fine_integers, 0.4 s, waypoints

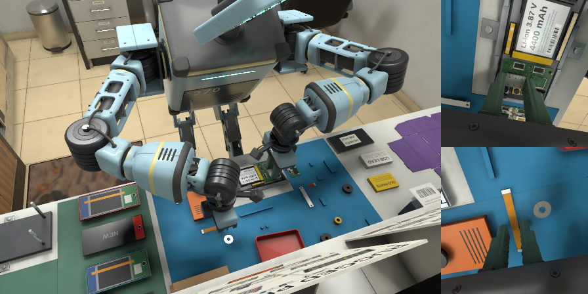R 549 -139 24, -1 0 -100, 100 3 -1, 16. L 438 60 38, -1 -1 -100, -100 -3 1, 24. Base. Camera 882 -269 770, -60 22 -77, 30 95 4
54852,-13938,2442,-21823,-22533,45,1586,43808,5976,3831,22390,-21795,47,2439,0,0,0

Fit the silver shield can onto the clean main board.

54848,-13917,2460,-21826,-22537,40,1586,43848,6043,3020,22392,-21794,44,0,-3,-5,-2
